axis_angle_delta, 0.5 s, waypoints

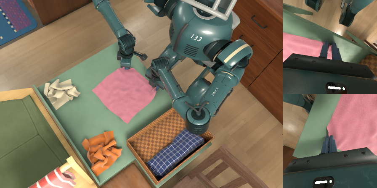R 326 -138 13, 0 0 -100, 67 74 0, 2. L 278 37 13, -1 0 -100, -19 98 0, 14. Base. Camera 734 437 1212, -28 -31 -91, -79 61 4

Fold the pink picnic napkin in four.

right position: 0.1 0.0 -0.3; gripper: 0.0
left position: 0.0 -0.3 -0.3; rotation: -0.02 1.00 0.03 0.6; gripper: 0.6
